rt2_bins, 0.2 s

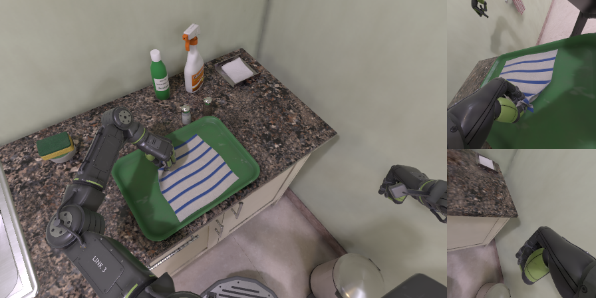R 426 -234 1083, 0 0 -100, 100 0 0, 0, tips 21 44 80, 17 47 124, 6 44 74, -10 40 66, -22 39 60. L 458 408 935, -1 0 -100, 1 100 0, 0, tips 17 -46 122, 22 -59 126, 5 -55 124, -13 -52 122, -28 -54 109. Camera 83 191 1694, 54 3 -84, 16 -98 7

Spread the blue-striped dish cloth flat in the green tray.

0 128 128 128 128 128 128 255 128 128 128 128 128 128 128 128 128 128 128 128 128 128 128 131 129 127 128 128 124 255 128 128 128 128 128 128 128 129 128 128 128 128 128 128 128
